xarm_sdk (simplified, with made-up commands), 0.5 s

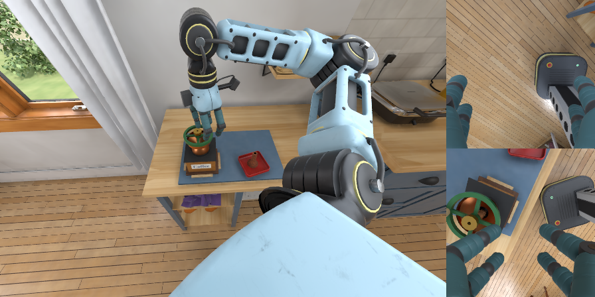R 368 -262 1077, 0 0 -100, -95 31 0, 40, tips 19 -28 131, 19 28 131, -19 28 131, -19 -28 131. L 328 374 1045, 0 0 -100, 0 -100 0, 112, tips 19 66 131, 19 -66 131, -19 -66 131, -19 66 131. Base. Head -46 50. Camera 106 -55 1377, 45 -46 -76, -72 -70 0
right.set_servo_cartesian([367.6, -262.3, 1076.7, -180.0, 0.0, -108.1])
right.set_gripper_position(306)
right.move_thumb(18.5, -28.3, 130.9)
right.move_index(18.6, 28.0, 131.3)
right.move_middle(-18.6, 27.7, 131.0)
right.move_ring(-18.6, -27.7, 131.2)
left.set_servo_cartesian([327.8, 373.6, 1044.9, 179.9, 0.1, 0.0])
left.set_gripper_position(850)
left.move_thumb(18.6, 66.1, 131.1)
left.move_index(18.6, -66.1, 131.0)
left.move_middle(-18.6, -66.1, 131.0)
left.move_ring(-18.6, 66.1, 131.0)
base.move(0.0, 0.0, 0.0)
head.move(-45.8, 49.7)

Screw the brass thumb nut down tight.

finish()
